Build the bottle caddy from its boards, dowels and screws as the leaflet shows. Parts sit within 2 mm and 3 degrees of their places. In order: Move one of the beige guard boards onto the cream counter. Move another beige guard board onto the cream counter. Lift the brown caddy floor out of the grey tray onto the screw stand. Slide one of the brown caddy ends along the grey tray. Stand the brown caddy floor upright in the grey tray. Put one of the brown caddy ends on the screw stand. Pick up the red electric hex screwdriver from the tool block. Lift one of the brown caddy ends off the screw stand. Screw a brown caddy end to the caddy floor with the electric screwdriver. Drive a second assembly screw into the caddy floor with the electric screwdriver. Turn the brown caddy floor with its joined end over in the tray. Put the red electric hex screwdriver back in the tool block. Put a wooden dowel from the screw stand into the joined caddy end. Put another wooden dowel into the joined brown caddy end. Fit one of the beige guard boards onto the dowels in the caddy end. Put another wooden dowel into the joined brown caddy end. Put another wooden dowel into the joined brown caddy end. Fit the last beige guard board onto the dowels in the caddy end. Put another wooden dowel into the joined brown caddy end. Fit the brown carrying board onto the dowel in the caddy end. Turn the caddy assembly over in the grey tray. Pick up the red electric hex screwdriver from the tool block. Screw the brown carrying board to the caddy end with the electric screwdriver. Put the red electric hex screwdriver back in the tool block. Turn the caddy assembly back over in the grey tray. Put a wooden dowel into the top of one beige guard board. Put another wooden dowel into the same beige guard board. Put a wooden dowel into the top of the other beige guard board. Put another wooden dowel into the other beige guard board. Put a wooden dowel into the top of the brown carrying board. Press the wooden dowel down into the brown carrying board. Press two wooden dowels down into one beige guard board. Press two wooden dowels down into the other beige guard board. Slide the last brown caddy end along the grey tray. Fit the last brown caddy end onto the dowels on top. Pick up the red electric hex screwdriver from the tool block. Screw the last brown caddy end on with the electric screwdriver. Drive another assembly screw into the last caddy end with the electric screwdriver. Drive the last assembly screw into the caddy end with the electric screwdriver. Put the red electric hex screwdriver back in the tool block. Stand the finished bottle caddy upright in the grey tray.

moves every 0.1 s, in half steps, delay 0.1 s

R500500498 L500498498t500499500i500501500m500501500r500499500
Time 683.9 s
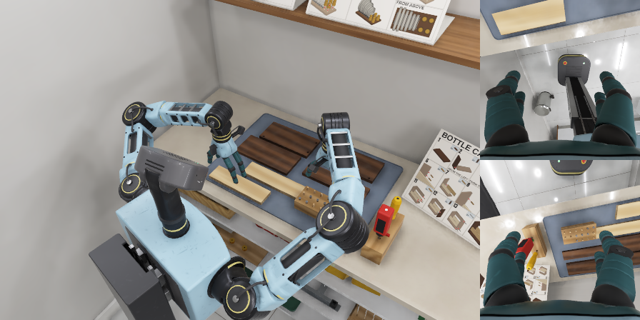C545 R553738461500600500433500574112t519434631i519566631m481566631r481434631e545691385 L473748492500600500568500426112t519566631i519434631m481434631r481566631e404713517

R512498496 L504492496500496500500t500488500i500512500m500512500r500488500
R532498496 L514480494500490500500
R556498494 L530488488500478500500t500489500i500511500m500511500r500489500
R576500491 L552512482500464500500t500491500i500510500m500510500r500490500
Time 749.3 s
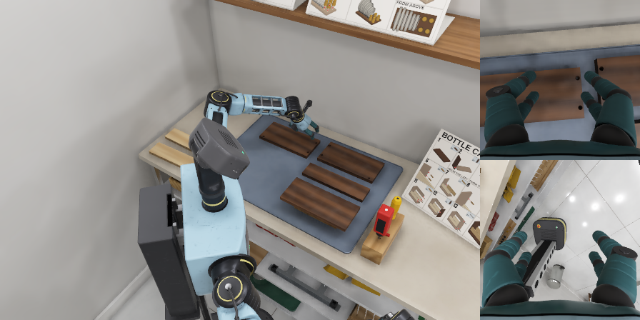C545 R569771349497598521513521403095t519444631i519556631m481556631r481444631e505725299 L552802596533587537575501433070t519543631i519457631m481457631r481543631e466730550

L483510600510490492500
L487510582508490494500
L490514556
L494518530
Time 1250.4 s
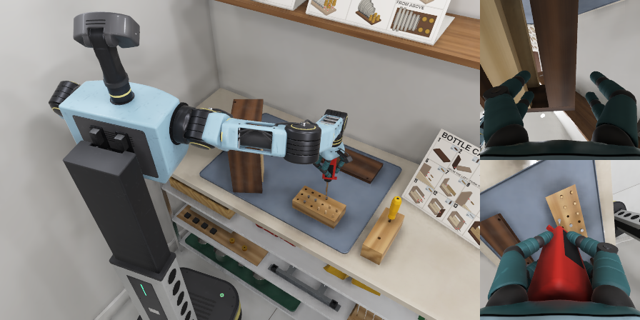C545 R561770503499600500416499447017t519483629i519517630m481518630r481482630e528680443 L463780582600499491509495599086t519552631i519449631m481448631r481551631e355746543

Ri502456465m502454462r502546463
Ri502456465m502454462r502546463 L506498498498500500500
Ri502456465m502454462r502546463
Ri502456465m502454462r502546463 L496498498
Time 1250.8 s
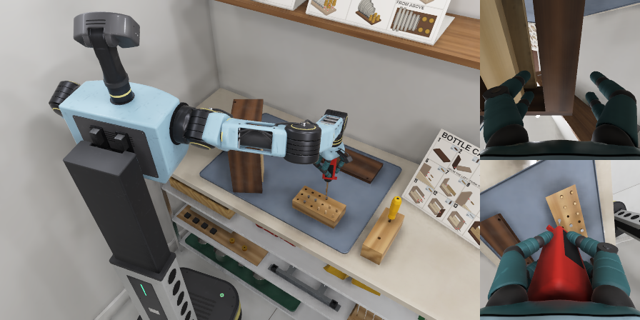C545 R561770503499600500415499447017t519483629i519517630m481518630r481482630e528680443 L466780582600500490510500600086t519552631i519449631m481448631r481551631e357746544

Ri502456465m502454462r502546463
Ri502456465m502454461r502546463
Ri502456465m502454461r502546463
R498498498i502456465m502454462r502546463
R498500498i502456465m502454462r502546463
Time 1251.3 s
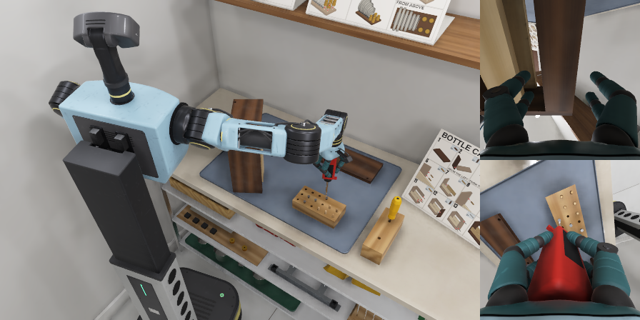C545 R561770503499600500415499447017t519483629i519517629m481518630r481482630e528680443 L466780581600500490510500600086t519552631i519449631m481448631r481551631e357746544

R498504498i502456465m502454462r502546463
R500504498i502456465m502454462r502546463
R500506496i502456465m502454462r502546463
R498506498i502456465m502454462r502546463
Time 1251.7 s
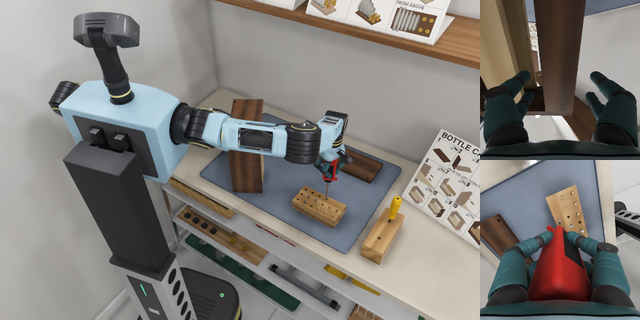C545 R562771503499600500415499447017t519483629i519517629m481518630r481482630e528681443 L466780581600500490510500600086t519552631i519449631m481448631r481551631e357746544

R496506498498500498500i502456465m502454462r502546463
R496506498i502456465m502454462r502546463
R496506498i502456465m502454462r502546463
R496508498500500500500i502456465m502454462r502546463
